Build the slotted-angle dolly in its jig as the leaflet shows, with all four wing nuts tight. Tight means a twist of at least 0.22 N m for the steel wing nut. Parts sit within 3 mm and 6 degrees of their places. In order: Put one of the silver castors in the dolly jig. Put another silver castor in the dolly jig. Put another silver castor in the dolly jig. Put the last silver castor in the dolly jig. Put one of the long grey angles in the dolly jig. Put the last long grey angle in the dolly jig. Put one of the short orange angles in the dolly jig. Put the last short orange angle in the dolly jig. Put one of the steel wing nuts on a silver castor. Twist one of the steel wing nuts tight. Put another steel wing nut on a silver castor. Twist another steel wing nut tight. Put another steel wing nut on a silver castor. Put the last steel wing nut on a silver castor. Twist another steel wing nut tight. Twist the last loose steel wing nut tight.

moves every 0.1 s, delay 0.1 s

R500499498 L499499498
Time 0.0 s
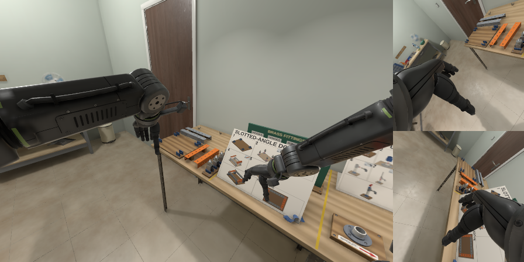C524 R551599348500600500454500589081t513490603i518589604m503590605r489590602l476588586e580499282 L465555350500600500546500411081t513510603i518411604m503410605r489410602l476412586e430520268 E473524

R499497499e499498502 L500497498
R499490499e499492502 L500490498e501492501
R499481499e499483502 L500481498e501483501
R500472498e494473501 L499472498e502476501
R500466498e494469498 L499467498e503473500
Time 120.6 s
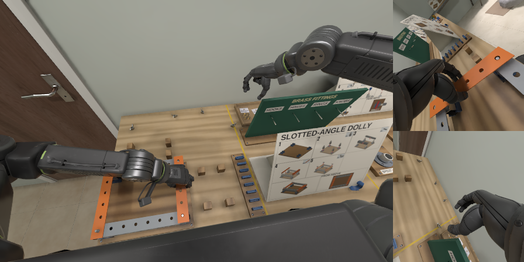C554 R547582349500600500437500578040t512513604i520566606m505566605r492534555l482532550e616535280 L484633287496600501401496485030t512482604i520439606m505439606r491464547l482465543e392568279 E491554

hold
L500500499
hold
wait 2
Lt503475492i498515496
hold
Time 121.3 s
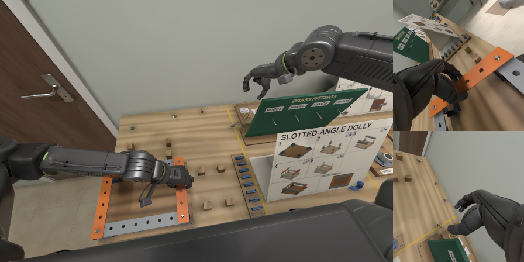C554 R547582349500600500437500578040t512513604i520566606m505566605r492534555l482532550e616535280 L484635287496600500401496485030t512482604i520439606m505439606r491464547l482465543e392569279 E491554

hold
L500501499t505464485i498521493m500519492
L500503499t505459481i498523492m500521491
L499504499t506458479i498525491m499523490
L499503499
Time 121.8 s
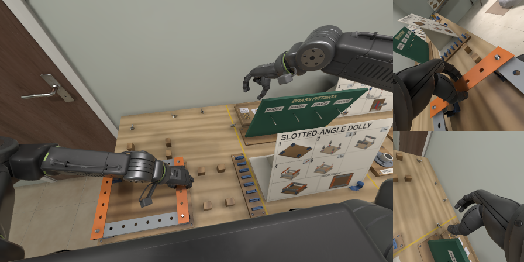C554 R547582349500600500437500578040t512513604i520566606m505566605r492534555l482532550e616535280 L484635287496600501401496485030t513482604i520440605m507439605r491464547l482465543e392569279 E491554

hold
L500501498t504466486i497519494m500517493
Lt501488498i498506499m501506499
Lt500501500i500499500m501500500
L499499499t500501500i500499500m499499500
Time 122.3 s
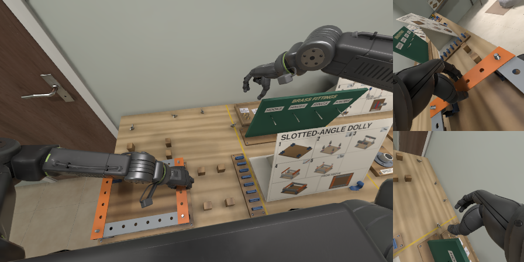C554 R547582349500600500437500578040t512513604i520566606m505566605r492534555l482532550e616535280 L484636287496600501401496485031t513483605i521439606m506439606r491464547l482465543e392570279 E491554

Lt500501500i501498500m499498500
Lt500501500i500498500m499498500
Lt500506499i500495499m500495499r500501501l500500501
Lt500504499m500495499r500500503l500501503
Lt500502500i499498500m500497500r500501503
Lm500501500r501502504l501502504
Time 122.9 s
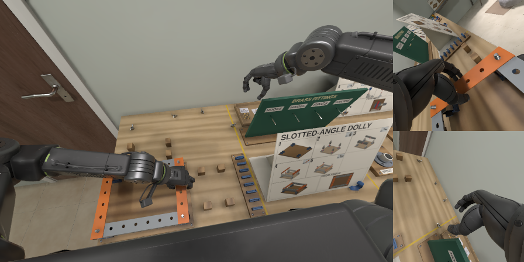C554 R547582349500600500437500578040t512513604i520566606m505566605r492534555l482532550e616535280 L484636287496600501401496485042t513488604i521434605m505434605r491465548l481465544e392570279 E491554

L500498499t500503500i499497500m500498500r500501505l500500503
L500488499t500504500i500496500m500497500r500501504
L499477500t500496500i500503500m500503500r500500504l500500503
L494472505500498500500t500492500i500504500m500504499r500500502l501501502
L490474509500496500500t501478497i499511499m500511498r500500499l501501500
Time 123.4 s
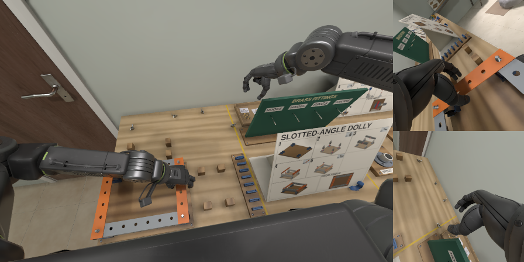C554 R547582349500600500437500578040t512513604i520566606m505566605r492534555l482532550e616535280 L484633287496600501401496485047t512490604i520431605m505431605r491466554l481466549e392568279 E491554

L487483513501489500500t500498500i500503500m500502500r500500501l501501500
L486491514501483499500t501490498i499507499m500506499r500500499l500500499
L483498517502479499500t500508501i500498500m500498501r500500501l500500501
L480501520501477499500t500506501
L478502523501477500500m500497501
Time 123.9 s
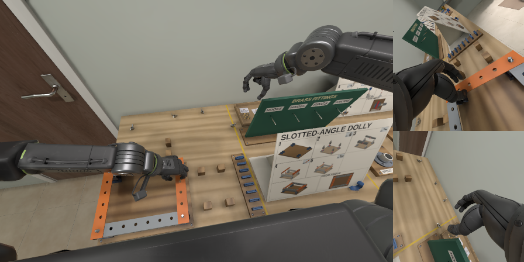C554 R547582349500600500437500578040t512513604i520566606m505566605r492534555l482532550e616535280 L479626293496600501405497468024t513477603i519441605m505440604r492466555l482467549e387564275 E491554

L477502524502476500500e491502486
L477502525502476500500
L477502524502476500500
L477502524502477500500
L477502524502477500500
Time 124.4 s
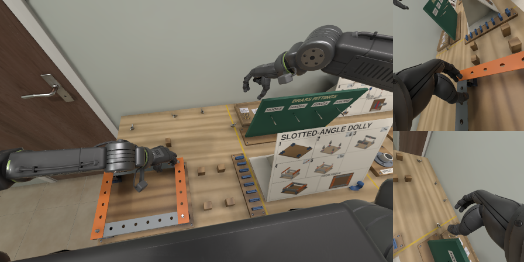C554 R547582349500600500437500578040t512513604i520566606m505566605r492534555l482532550e616535280 L470627303496600501422498438035t513484605i520437605m505437605r492466556l482467550e382566269 E491554

L477502525502477500500
L477502524502476500500
L478502524502476500500
L477502524502476500500
L477502524502477500500
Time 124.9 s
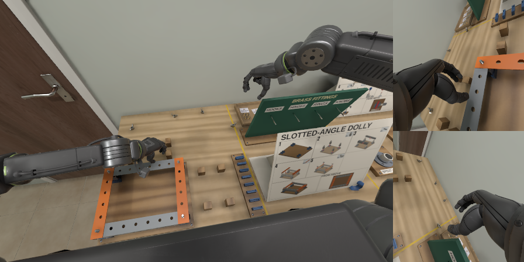C554 R547581349500600500437500578040t512513604i520566606m505566605r492534555l482532550e616535280 L460628314496600502448499415035t513485605i520437605m505437605r492466556l482467550e381568265 E491554

L477502524502477500500
L478502524502477500500e504502505
L478501524502476500500
L478502524502476500500
L477502524502476500500
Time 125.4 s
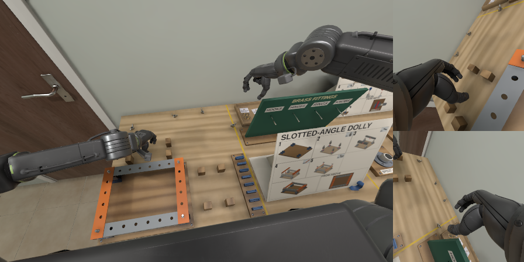C554 R547582349500600500437500578040t512513604i520566606m505566605r492534555l482532550e616535280 L451629325496600502480501402035t513485605i520437605m505437605r492466556l482467550e382570266 E491554

L477502524501477500500
L477501524501477500500
L478501524501477500500
L478501524502476500500
L478502524502476500500
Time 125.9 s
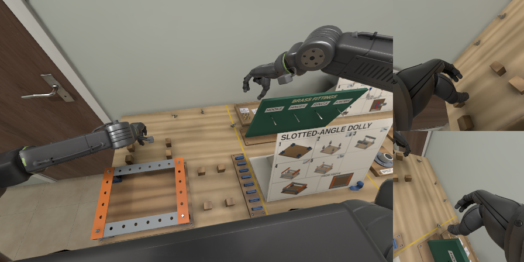C554 R547582349500600500437500578040t512513604i520566606m505566605r492534555l482532550e616535280 L441630336496600502514503401035t513485605i520437605m505437605r492466556l482467550e385572269 E491554

L477502524502476500500e511502514
L478502523502477500500e512498517
L479502522502477501500e513494519
L482502520502477501500e514491521
L484504518502476500500e516484525
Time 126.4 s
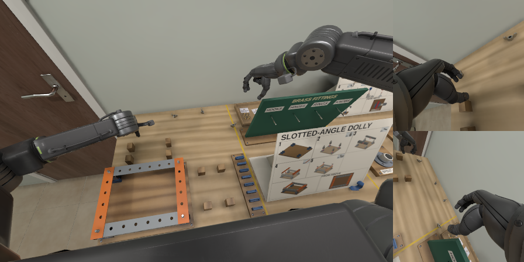C554 R547582349500600500437500578040t512513604i520566606m505566605r492534555l482532550e616535280 L432632346495600503547505412035t513485605i520437605m505437605r492466556l482467550e389572274 E491554

L481508521501476500500e518483526
L476513526501476500500e522485527
L472519529501476500500e527491527
L471525530502476500500e532496527
L473528528502476501500e538502527
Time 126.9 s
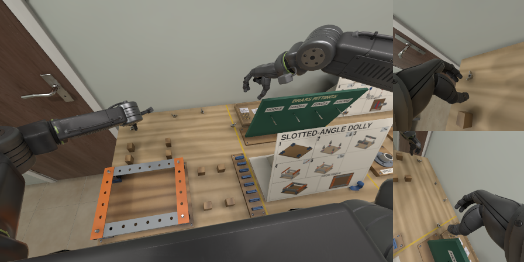C554 R547581349500600500437500578040t512513604i520566606m505566605r492534555l482532550e616535280 L423636356495600502575505434035t513485605i520437605m505437605r492466556l482467550e397566285 E491554

L476529526502478501500e541510524
L481524521502481500500
L486519515502485500500
L492512508
hold
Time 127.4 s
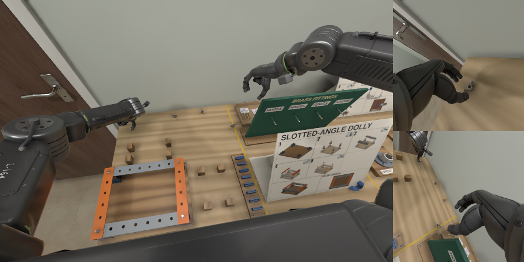C555 R547582349500600500437500578040t512513604i520566606m505566605r492534555l482532550e616535279 L413647367494600502592506460035t513485605i520437605m505437605r492466556l482467550e412570293 E491554

hold
hold
hold
hold
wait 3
L499507499500499500500
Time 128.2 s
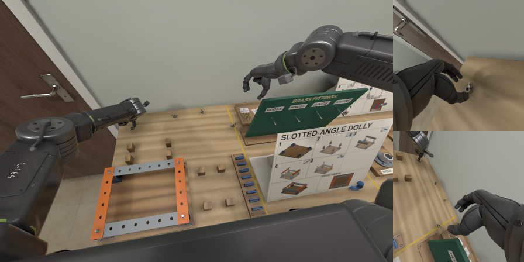C555 R547582349500600500437500578040t512513604i520566606m505566605r492534555l482532550e616535279 L412649368494600503593507463035t513485605i520437605m505437605r492466556l482467550e414572294 E491554

L500514499
L500519499
L501518498
L500511498
L500505498
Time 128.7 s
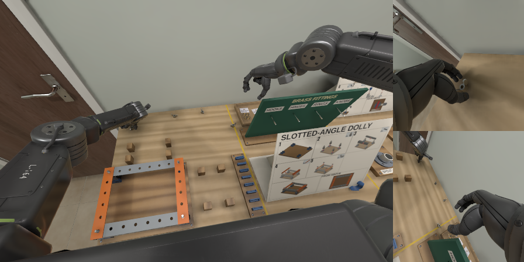C555 R547582349500600500437500578040t512513604i520566606m505566605r492534555l482532550e616535279 L413655368494600502593507464035t513485605i520437605m505437605r492466556l482467550e418575294 E491554

hold
Lt500496500i500502501m500503500
Lt500491500i500507501m500508500
Lt500487500i500511500m500512500
Lt500487500i500512500m500512500
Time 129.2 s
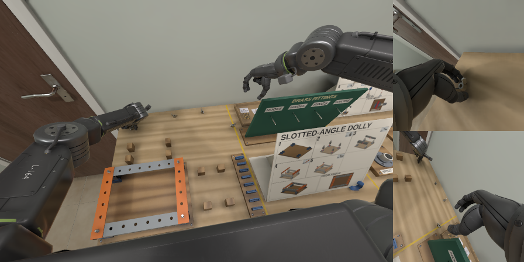C554 R547582349500600500437500578040t512513604i520566606m505566605r492534555l482532550e616535280 L413656368494600502593507464027t513481605i520441606m505442605r492466556l482467550e418576294 E491554

Lt500496499i500503499m500502499
Lt501492497i500505498m500504498r500500498l500500498
Lt501488496i499506498m499505498l501500498
Lr500500497
Lm500505498l501500498
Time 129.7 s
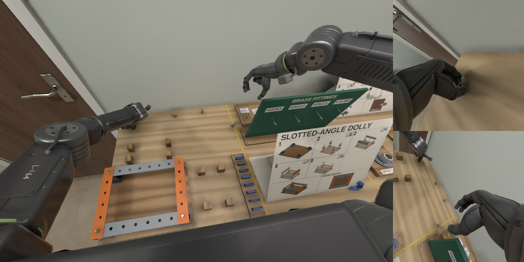C554 R547582349500600500437500578040t512513604i520566606m505566605r492534555l482532550e616535280 L413656368494600502593507464009t513471604i520450605m505450605r492466554l482467549e419576294 E491554

Lr500500498
Lr500500498l500500498
Lr500500498l500500498
hold
Lr500500498l500500498
hold
R495501497500499500500 L499494497500502500500
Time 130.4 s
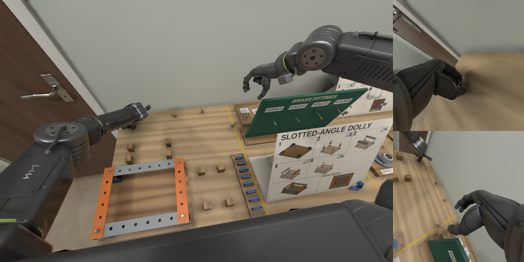C554 R547582349500600500437500578040t512513604i520566606m505566605r492534555l482532550e616535280 L413656368493600502593507464009t513471604i520450605m505450605r492467550l482467545e419576294 E491554

R489505493500496500500 L499484494500505500500r500499498l500499499
R478510488500493500500 L499470488500508500500
R467515483500489500500 L499457481500512500500e456465489
R457521478500485500500 L500451475500514500500e453460484
R450525474500482500500 L500452468500515500500e454455479
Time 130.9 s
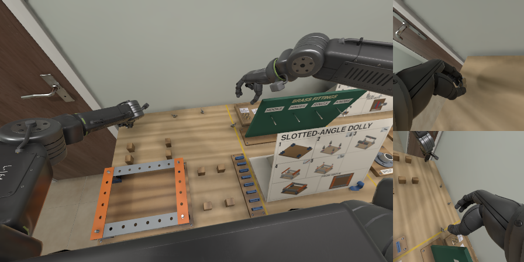C555 R539585345500600500431500572040t512513604i520566606m505566605r492534555l482532550e615535282 L413646364493600504589508455009t513471604i520450605m506450605r492466548l482466544e409570292 E491554

R445528471500481500500 L500462466500516499500e460463477
R443529470500480500500 L500474471499519499500e467472477
R443529470500480501500 L500485476499521499500i499505498r500499499l500499499e473481478
R443530470500479501500e462500538 L500490478499523500500e474490477
R443529470500480501500e457502538 L500492476499523500500e474494472
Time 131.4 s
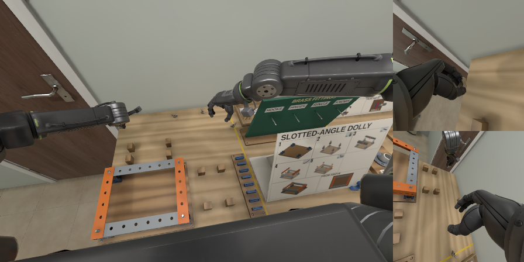C554 R516597334501600500413500550040t512513604i520566606m505566605r492534555l482532550e605533295 L413633353495600506574508433009t513471604i520450605m506450605r492465548l482466543e392555283 E491554

R442529470500480501500e453505538 L500493473499523500500
R442529470500480501500e450510536 L500493471500523500500
R442530470500479501500 L501494469500524499500
R443530470500479501500 L501494468500524499500
R443530470500480501500 L501494469499523499500
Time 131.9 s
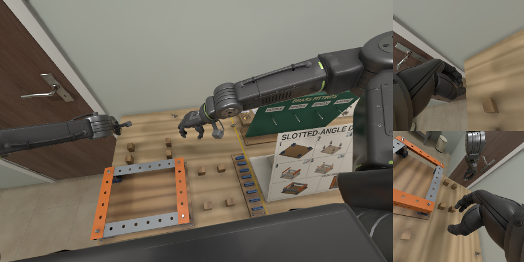C554 R492610322501600500402501522040t512513604i520566606m505566605r492534555l482532550e585535310 L413630342496600507546508412009t513471604i520450605m506450605r492465547l482465543e381552270 E491554

R444529471500480501500 L501494469499523500500
R445529471500481501500e437518517 L501494469499523500500
R449526474501482501500 L501494469500523500500
R457523477501484501500 L502494469500523500500
R469522483501488501500 L502495468500523500500e489501460
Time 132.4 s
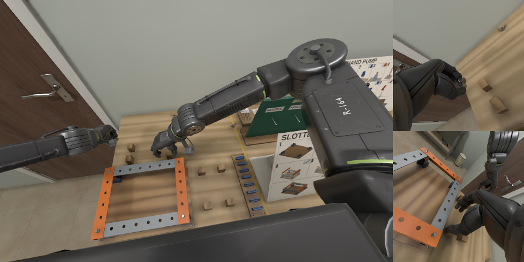C554 R469622311501600500400501494040t512513604i520566606m505566605r492534555l482532550e560543320 L414628329499600507514507401009t513471604i520450605m506450605r492465547l482465543e374551254 E491554

R481523489500493501500 L502494469500523500500e491503460
R491523495e490527500 L502494469499523499500e493503460
R497522498e498529499 L502493470500524499500e495502461
R500519499 L502493470500524499500
R501514499 L501494470500523500500
